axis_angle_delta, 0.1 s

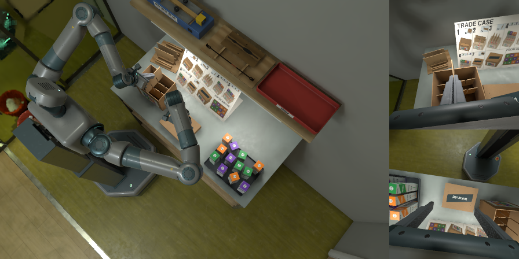R 443 -360 259, 0 0 -100, 0 100 0, 128. L 520 -70 252, 62 3 -79, 5 -100 0, 2. Base. Camera 181 -809 1723, 17 22 -96, 67 -74 -5

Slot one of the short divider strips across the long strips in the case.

right position: 0.0 0.0 0.0
left position: 0.1 -0.1 -0.6; rotation: 0.03 0.82 -0.58 0.2; gripper: 0.0
base: 0.0 0.0 0.0
